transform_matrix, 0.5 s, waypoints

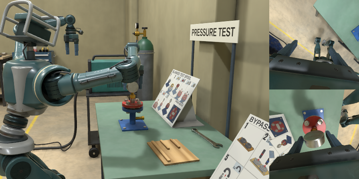R 482 -216 218, 1 1 -100, -92 39 0, 77. L 391 284 378, 0 0 -100, 0 -100 0, 110. Base. Camera -413 -1280 499, 64 74 -21, 76 -65 0
right matrix: -0.395 -0.919 0.006 0.482 -0.919 0.395 0.006 -0.216 -0.008 -0.003 -1.000 0.218; gripper: 0.077
left matrix: 1.000 0.001 0.001 0.391 0.001 -1.000 0.000 0.284 0.001 0.000 -1.000 0.378; gripper: 0.110
base: 0.000 0.000 0.000

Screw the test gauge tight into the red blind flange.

right matrix: -0.395 -0.919 0.006 0.482 -0.919 0.395 0.006 -0.216 -0.008 -0.003 -1.000 0.219; gripper: 0.052
